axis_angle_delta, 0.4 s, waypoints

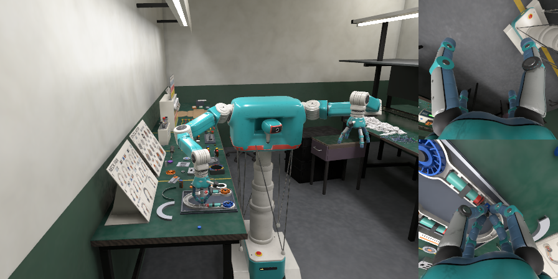R 535 -410 853, 1 0 -100, 0 -100 0, 10, tips 0 -12 123, 13 0 123, 0 11 123, -15 0 124. L 394 359 1071, 0 0 -100, 0 -100 0, 126, tips 0 73 123, 73 0 123, 0 -73 123, -73 0 123. Base. Camera 1720 -411 1516, -95 3 -30, 4 100 -2

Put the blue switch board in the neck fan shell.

right position: -0.5 0.0 -0.1; gripper: 0.0; thumb: 0.0 0.1 -0.1; index: -0.4 0.0 -0.2; middle: 0.0 -0.2 -0.1; ring: 0.5 0.0 -0.2
left position: 0.0 0.0 0.0; thumb: 0.0 0.0 0.0
base: 0.0 0.0 0.0
